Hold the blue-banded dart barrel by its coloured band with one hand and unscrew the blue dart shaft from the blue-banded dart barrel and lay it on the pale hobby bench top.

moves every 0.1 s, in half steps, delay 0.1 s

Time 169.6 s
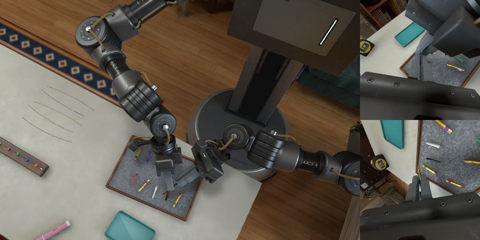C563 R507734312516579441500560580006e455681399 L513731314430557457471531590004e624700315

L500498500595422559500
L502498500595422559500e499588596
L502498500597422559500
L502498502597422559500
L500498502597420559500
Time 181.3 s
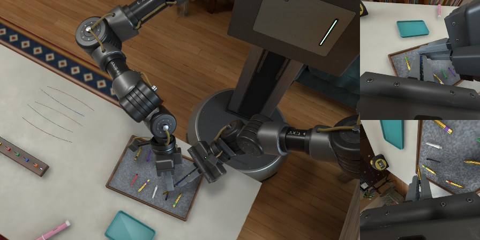C563 R507735312516579441500560580006e455681399 L513731314429557457445495583004e599645312

L500500502563450538500e562588463
L502500498588428554500
L504500498597422559500
L502498500597422559500
L498498502597422561500
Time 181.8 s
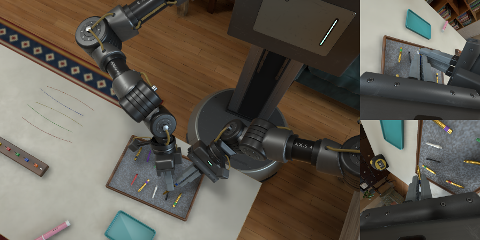C563 R508734311516579441499560580006e455681399 L513731314430557457428444542004e610662307

L500500502597422559500e549616514
L502500500597420559500
L502500500597422559500
L502500500597422559500
L500500502597422559500e528610556
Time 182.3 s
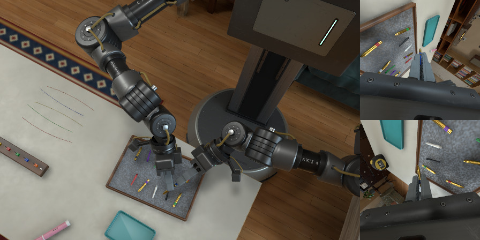C563 R507734312516579441499560580006e455681399 L513731314430557457469422446004e622689310

L500498502594422557500
L500498502594422557500
L502498500597422559500
L502500500597422559500
L502500500597422559500e493576597
